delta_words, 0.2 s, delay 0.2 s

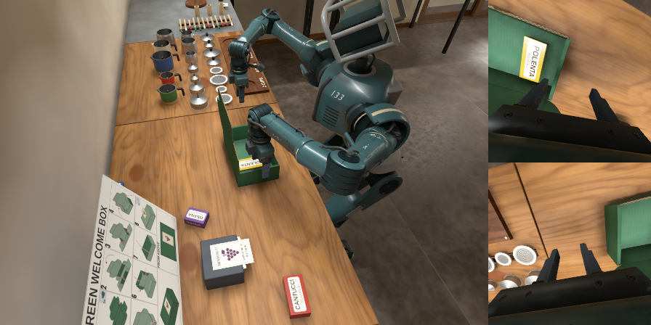R -35 772 1103, 0 100 1, 24 1 -97, 40. L 34 778 718, 0 100 0, 35 0 -94, 79. Base. Camera 1685, -2 73 68, 100 2 0

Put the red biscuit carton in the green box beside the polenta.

R up 1 tipaway 0 L right 26 down 5 near 98 ccw 12
